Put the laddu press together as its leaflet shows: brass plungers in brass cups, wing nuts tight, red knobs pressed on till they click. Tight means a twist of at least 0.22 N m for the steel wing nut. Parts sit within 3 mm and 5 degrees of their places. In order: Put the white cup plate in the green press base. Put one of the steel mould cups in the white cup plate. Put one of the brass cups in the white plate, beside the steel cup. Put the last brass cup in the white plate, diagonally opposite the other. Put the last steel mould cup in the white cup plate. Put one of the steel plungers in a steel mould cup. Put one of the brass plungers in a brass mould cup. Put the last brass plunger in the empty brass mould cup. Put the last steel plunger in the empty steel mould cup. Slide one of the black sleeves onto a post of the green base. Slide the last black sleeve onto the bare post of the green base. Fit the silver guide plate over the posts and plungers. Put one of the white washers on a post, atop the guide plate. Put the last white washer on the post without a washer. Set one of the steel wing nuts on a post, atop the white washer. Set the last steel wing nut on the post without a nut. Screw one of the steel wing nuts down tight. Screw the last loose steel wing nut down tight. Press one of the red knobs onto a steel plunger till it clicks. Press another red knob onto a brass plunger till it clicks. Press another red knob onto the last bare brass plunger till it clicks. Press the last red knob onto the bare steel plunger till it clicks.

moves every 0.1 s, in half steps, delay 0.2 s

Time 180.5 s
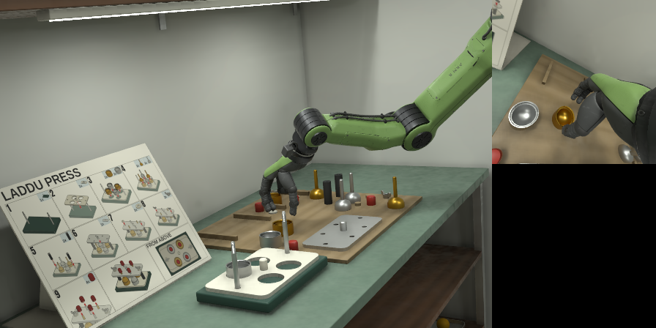C512 R508615645500600500432500573058t515510624i523583625m506584626r490540566e591577660

R502522498500494500500
R500510500
hold
hold
hold
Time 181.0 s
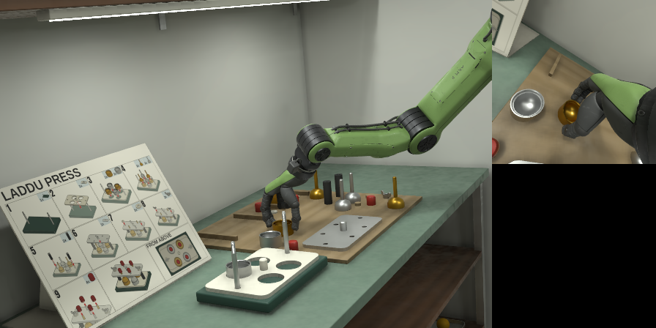C512 R508623645500600500427500568058t515510624i523583625m506584626r490540566e594579660

Rt500505500i500495500m500495500
hold
Rt500505500i500495500m500495500
Rt500504500i500495500m500495500
Rt500504500i500495500m500494500
Rt500499500i501500500m500498500
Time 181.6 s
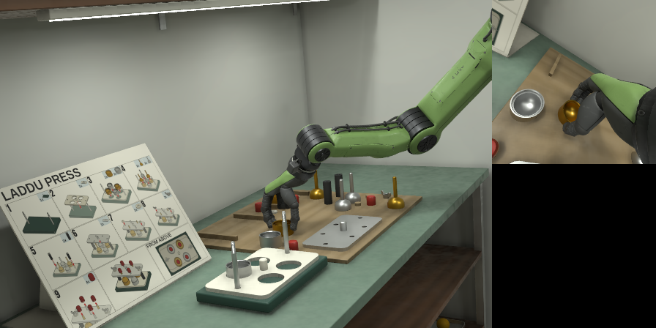C512 R508623645500600500427500568048t515515624i523578625m506579626r490540566e594579660

Rt500506500i500498500m500497499
Rt501513498i499495499m500495498r500500497
Rt501519497i499492499m500492498
Rt501517497m500492498r500500497
R500494500t501518497i499490499m500490498r500500497
R498484498500504500500
R498466496500508500500t500517497i499490498m500490497r500500497
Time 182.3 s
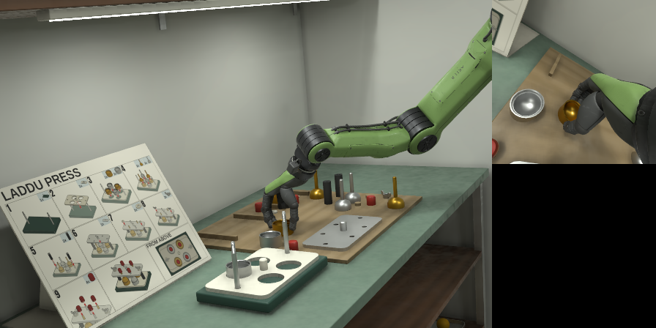C512 R508623645500600500427500568043t516518624i524576625m506576625r490540563e594579661

R498444494500510500500
R496424486r500501497
R492408472500498500500
R488410452500482500500
R483426430500464500500t501518497r500501498
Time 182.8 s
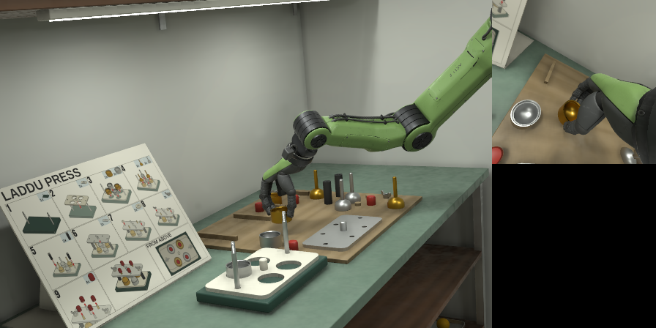C512 R507615644500600500431500572042t515517624i524575625m506575625r490540559e590576660

R479450410500452500500
R473466398500446500500
R469480388500444500500
R467490378500444500500
R467502374500446500500
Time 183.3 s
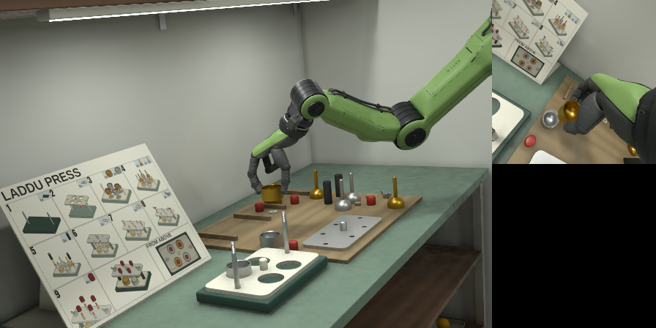C512 R503597628500600500414500551042t515517624i524575625m506575625r490542556e585573649

R467512374500450502500
R473528388500458502500
R479546414498468502500
R486562446498480502500
R494570474498488500500
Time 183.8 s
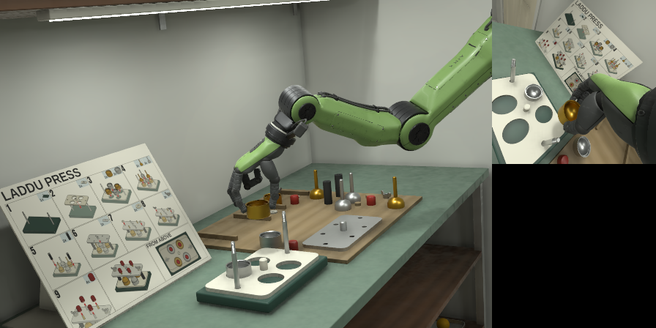C512 R494598594501600501400501501042t515517624i524575625m506575625r490542556e581569627

R500560492
R502542498
R502522500
R502508502500500502500
hold
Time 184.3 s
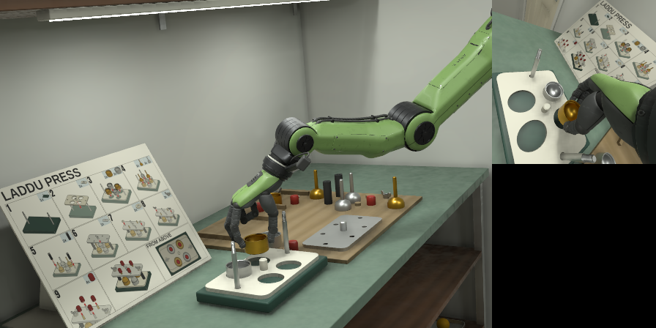C512 R492613587501600500400501491042t515517624i524575625m506575625r490542556e582569622

hold
R500498500500500500500
hold
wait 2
R500502498
R500506498
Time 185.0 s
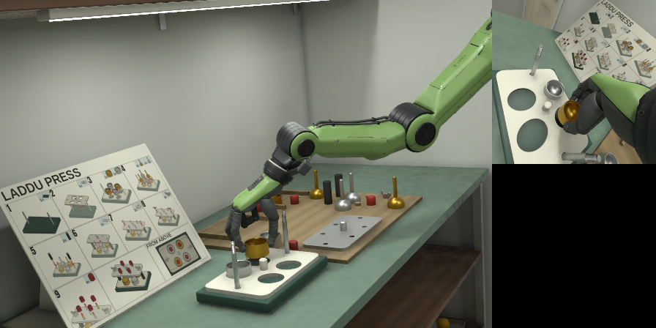C512 R492614587500600500400500490042t515517624i524575625m506575625r490542556e582569622

R500508500498500502500
R500508500
R500508500t502518497i499492499m500491498r500501500
R502508500
R502508500
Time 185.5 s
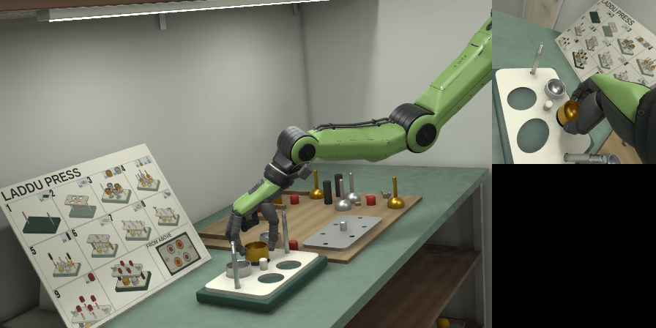C512 R491617587499600499400499490042t515517624i524575625m506575625r490542556e583570623

R502508500
R500508498
R500508498
R500508500
R502506500
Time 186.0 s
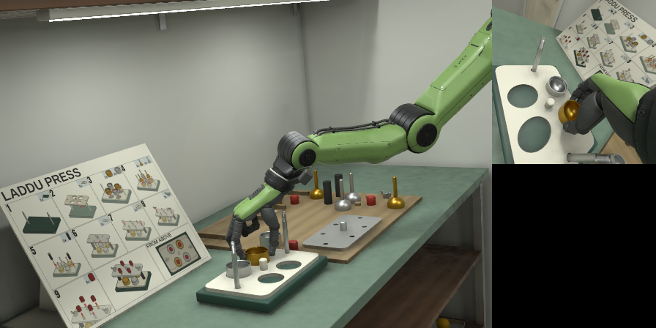C512 R491619587499600499400499490042t516517624i524575626m506575626r490543556e583570622

R502504500
R500504500500500500500
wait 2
R500500498t501509499i499496499m500496499
R498494498t500499500i500499500m500499500
R498492498t500499500i500501500m500501500
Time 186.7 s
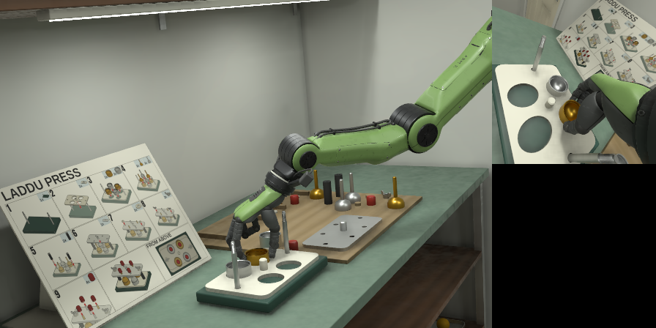C512 R491620587499600499401498490042t516517625i524575626m506575626r490543556e583570622

R498488498t500498500i500503500m500503500
R500480498t500498500i500504500m500504500
R500472502500502500500t500495500i500507500m500507500r500499502
R494462514500508500500t500495500r500498506
R486452532500512500500t500498500r500497507
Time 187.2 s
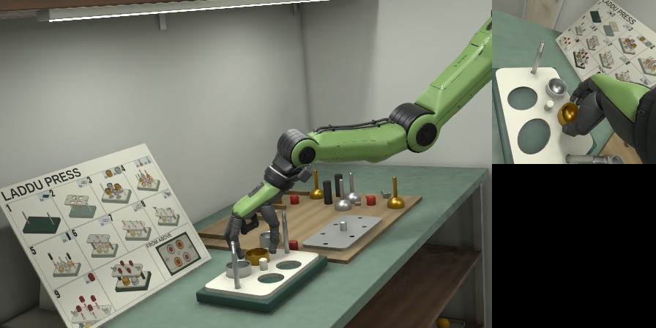C512 R491617586499600499400499490051t515513625i524579626m506579626r490543556e582569622

R475458560500520500500r500499506
R465474584502524498500r500500504
R463488590502524498500r500500503
R469496576500520498500
R478500554500514498500
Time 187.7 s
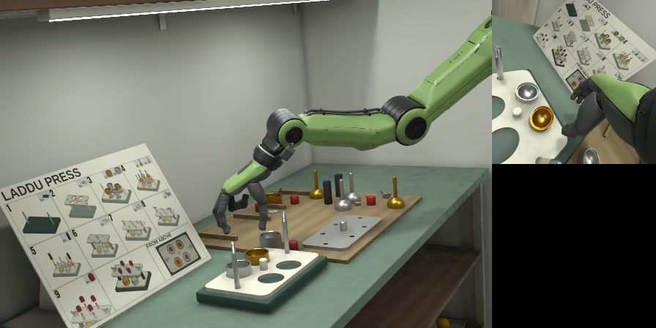C512 R485608601500600500400500506058t515510625i524583626m506584626r490540565e579566627

R488500534500508500500
R496498518
hold
R502500500500500500500
hold
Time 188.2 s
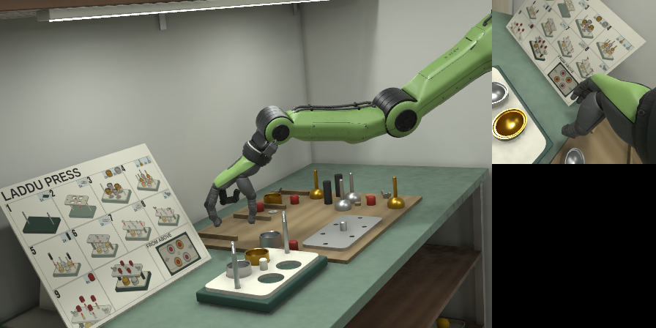C512 R481608611500600500401500515058t515510625i524583626m506584626r490540566e576562631

hold
R500498500
B500500496
B500500486
B500500471
R500500504 B500500455
B500500443
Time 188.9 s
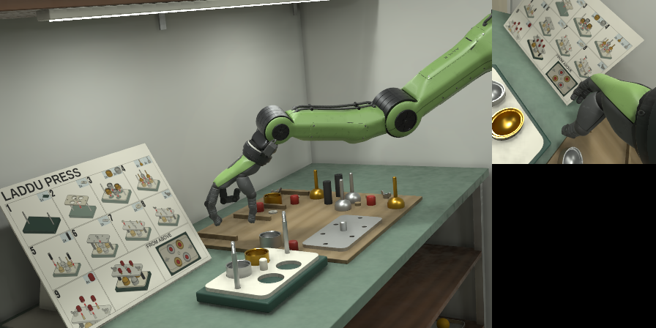C512 R481608614500600500401500517058t515510625i524583626m506584626r490540566e576562633

R500500504 B500500433
R500500502500500500500 B500500428
B500500425
B500500427
B500500431
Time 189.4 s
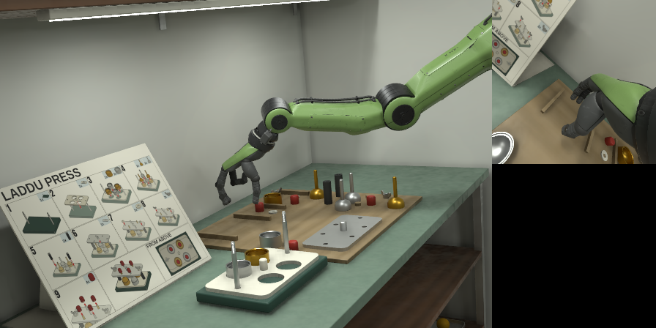C512 R486608658500600500407500537058t515510625i524583626m506584626r490540566e582562656

B500500439
B500500449
B500500463
R500500496 B500500478
hold
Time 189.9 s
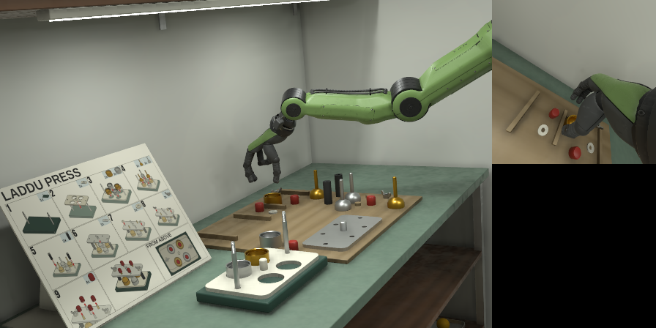C512 R501608704500600500419500558058t515510625i524583626m506584626r490540566e595562680

R500500496
hold
hold
R500498500
hold
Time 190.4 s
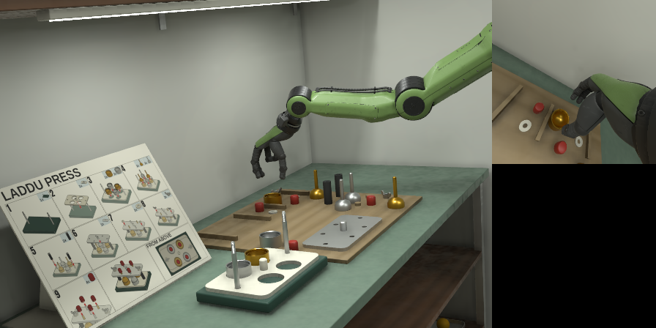C512 R505608711500600500421500561058t515510625i524583626m506584626r490540566e598562683

hold
hold
R500494500
R500490500
R501496497
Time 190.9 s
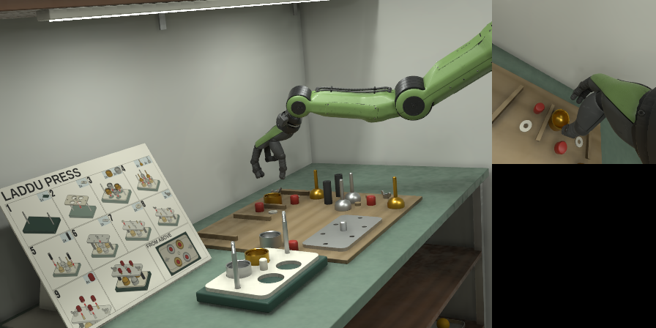C512 R505608711500600500421500561058t515510625i524583626m506584626r490540566e598562683

R501506497
R501514497500498500500
R500512500
R500508500
hold
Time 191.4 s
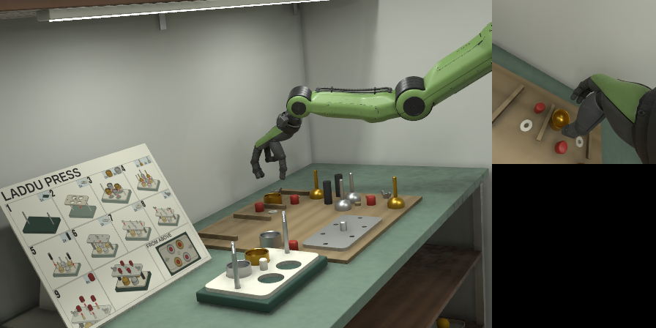C512 R505608710500600500421500561058t515510625i524583626m506584626r490540566e598562683

hold
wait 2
R500506500
R499516498
R499532498500498500500
R499546498500496500500
